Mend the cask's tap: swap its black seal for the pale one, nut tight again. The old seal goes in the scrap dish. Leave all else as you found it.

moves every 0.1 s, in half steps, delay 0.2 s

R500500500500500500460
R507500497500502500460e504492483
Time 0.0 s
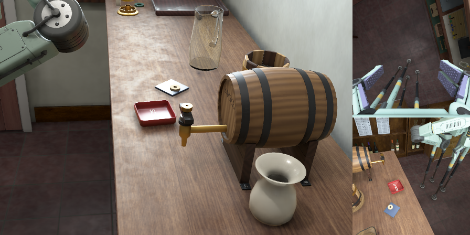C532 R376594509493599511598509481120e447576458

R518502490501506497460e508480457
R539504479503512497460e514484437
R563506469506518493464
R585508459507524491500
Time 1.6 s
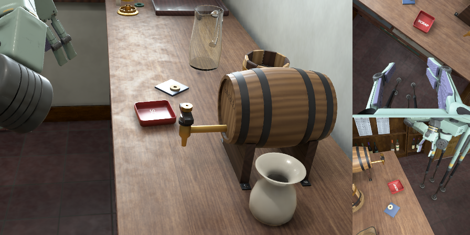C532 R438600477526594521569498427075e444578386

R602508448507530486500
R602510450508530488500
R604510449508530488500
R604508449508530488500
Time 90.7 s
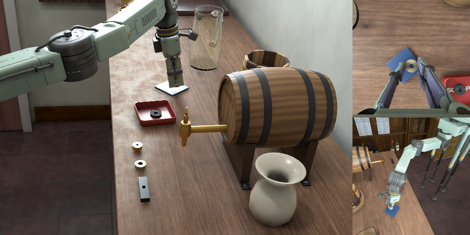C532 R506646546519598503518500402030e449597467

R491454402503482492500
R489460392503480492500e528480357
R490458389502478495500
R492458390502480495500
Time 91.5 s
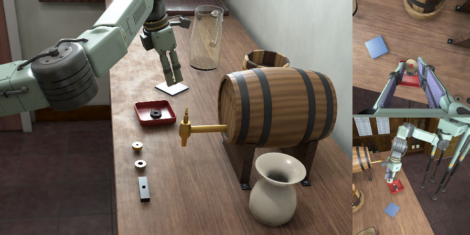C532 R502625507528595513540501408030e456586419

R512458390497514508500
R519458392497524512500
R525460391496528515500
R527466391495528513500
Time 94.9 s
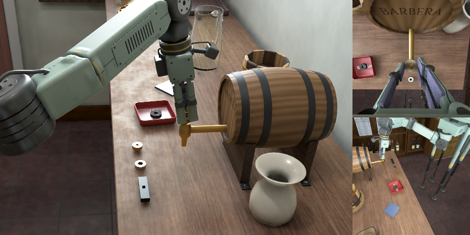C532 R512620454519598503517500401030e446585384

R499520498
R500522500
R500522500
R500526500
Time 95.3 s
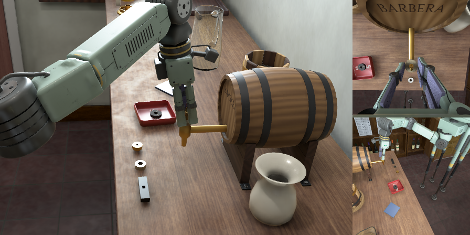C532 R512622454519598503517500401030e446586383

R500532500
R500534500
R502504499499500503500
hold
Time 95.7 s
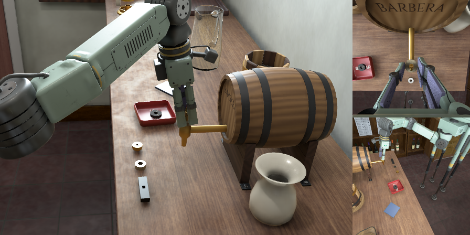C532 R511622454520598503516500401030e446586383

hold
hold
hold
hold
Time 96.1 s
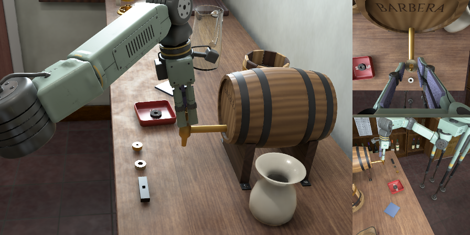C532 R512622454519598503517500401030e446586383

R500500500
hold
hold
hold
R500500500500500500514
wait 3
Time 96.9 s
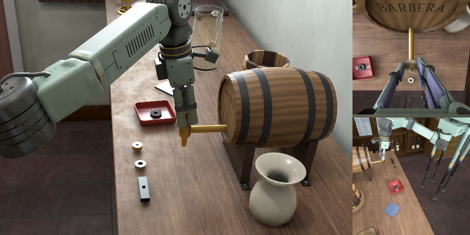C532 R512622454519598503517500401031e446586383

hold
hold
R497500499
R488496497501500502500
R472490495
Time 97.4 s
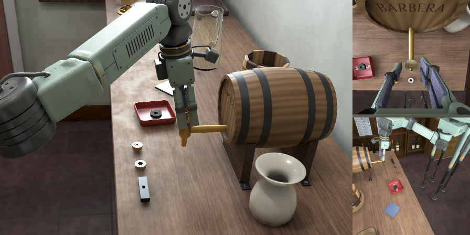C532 R512622454519598503517500401044e446586383

R446486491
R425492487
R418512487499500498500
R428540489500500496500
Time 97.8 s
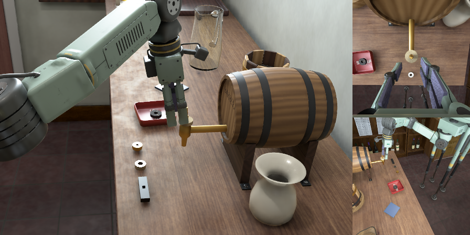C532 R504620452519598503517500401044e443585380

R440572493501500493500
R456590495501500493500
R471594497502500495500
R482586499502500495500
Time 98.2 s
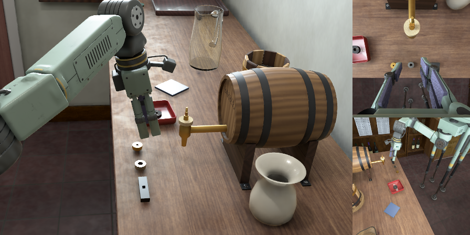C532 R490630450523597504516500401044e437587370

R491560499501500497500
R496536500
R500516500
hold
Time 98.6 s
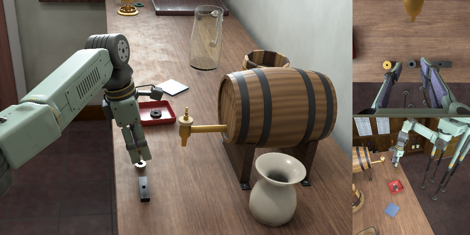C532 R487645450526596504516500401044e435595365

R500500500
hold
R500502500
R500508500
R499516498e502514499
R499522498
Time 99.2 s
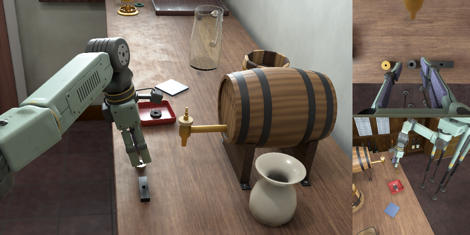C532 R487647450526596504516500401044e435596365

R501524497
R500520500
R500514500
R500508500
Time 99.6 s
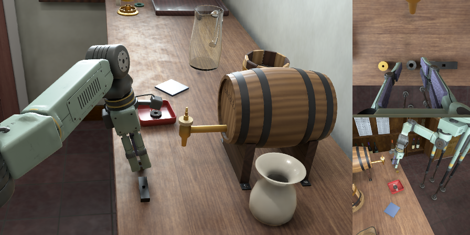C532 R487651450526596504516500401044e435599364

hold
hold
R500500500500500500477
hold
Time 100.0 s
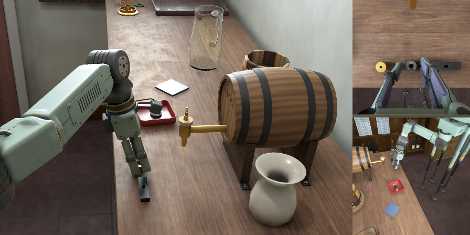C532 R487653450526596504516500401044e435599364

hold
hold
hold
hold
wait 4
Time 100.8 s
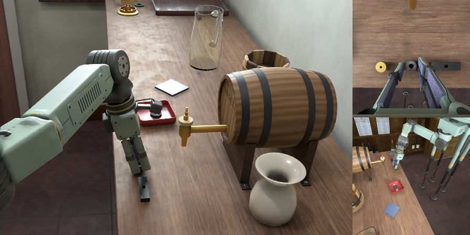C532 R487653450526596504516500401028e435599364

hold
R500500500500500500495
hold
R500492500
R500480500
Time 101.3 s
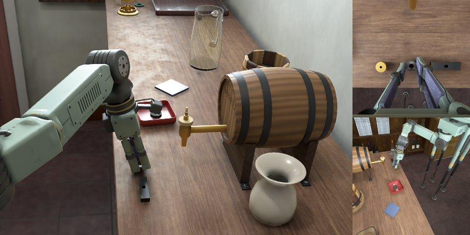C532 R487653450526596504516500401024e435599364

R500458500
R500436500
R500416500
R500404500
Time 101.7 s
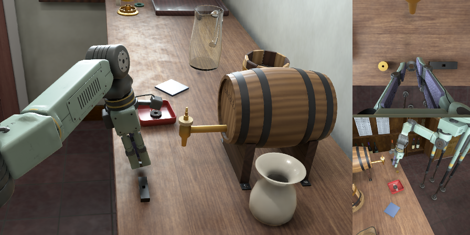C532 R487649450526596504516500401024e435597364

R503398501
R504398500
R517404504
R533414506
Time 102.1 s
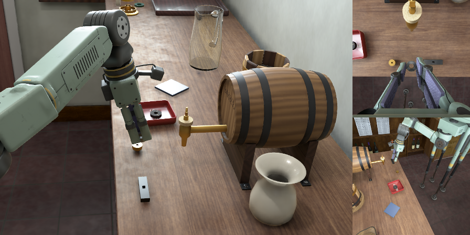C532 R487630450526596505516500401024e434588366

R556436509
R576462511
R586484513
R584498512
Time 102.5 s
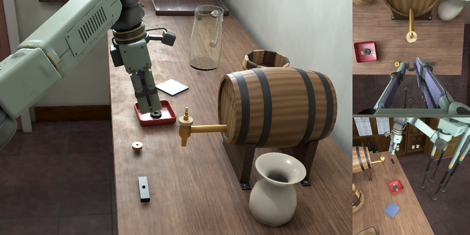C532 R493612451525597505517500401024e436580372

R562506508
R539512505
R518512501
hold
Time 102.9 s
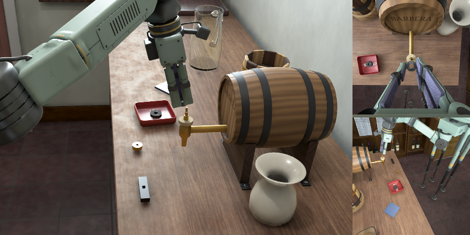C532 R509610453525597504516500401024e442579382

hold
R500500500
hold
R501502502
R499504503e505508502
R499506503
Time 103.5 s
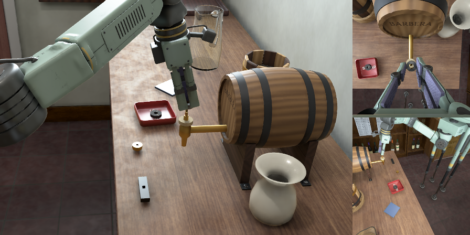C532 R511612453526596504516500401024e443580382

R500510500
R500512500
R500512500
R500512500
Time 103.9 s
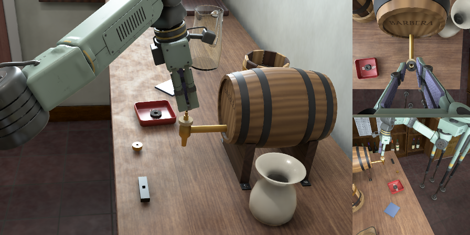C532 R511613454526596504516500401024e444582382

R500512500
R500512500
R500512500
R500512500
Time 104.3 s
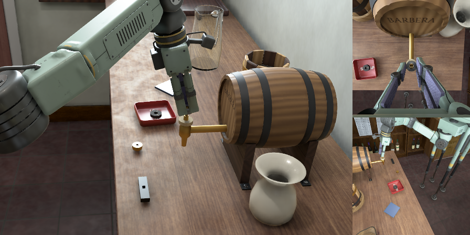C532 R511616454526596504516500401024e444583382

R500512500
R500512500
R500510500
R500510500
